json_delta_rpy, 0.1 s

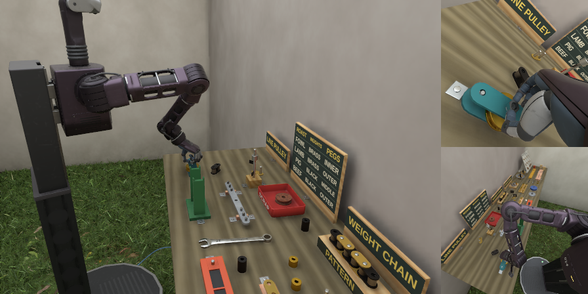R 422 -87 38, 0 0 -100, 88 -48 0, 7, tips 14 25 91, 15 52 92, 5 36 62, -8 34 55, -18 33 50. Base. Camera -108 -1163 593, 49 79 -37, 85 -53 0

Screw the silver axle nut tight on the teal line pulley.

{"arm": {"position": {"x": -0.1, "y": -1.0, "z": 0.1}, "rotation": {"roll": 0.2, "pitch": 0.1, "yaw": -11.1}, "grip": 0.00, "thumb": {"thumb_x": 0.8, "thumb_y": 4.5, "thumb_z": -1.9}, "index": {"index_x": 1.0, "index_y": -4.2, "index_z": -1.9}, "middle": {"middle_x": 0.0, "middle_y": 0.0, "middle_z": -2.4}, "ring": {"ring_x": 0.1, "ring_y": -0.3, "ring_z": -3.1}, "little": {"little_x": 0.0, "little_y": 0.0, "little_z": -1.0}}}
